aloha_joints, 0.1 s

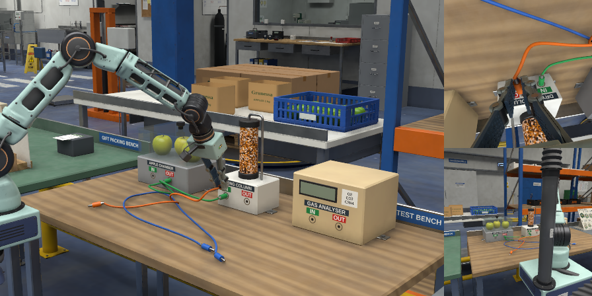R joints 24 36 -15 88 43 43 -70, 610 -289 119, 46 7 -89, -13 99 1, 14. Torso joints 287. Base. Camera -739 -1525 651, 72 66 -22, 67 -74 0
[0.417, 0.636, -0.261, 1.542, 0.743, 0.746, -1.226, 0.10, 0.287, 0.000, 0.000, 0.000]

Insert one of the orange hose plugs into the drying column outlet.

[0.412, 0.714, -0.258, 1.526, 0.785, 0.645, -1.174, 0.00, 0.287, 0.000, 0.000, 0.000]
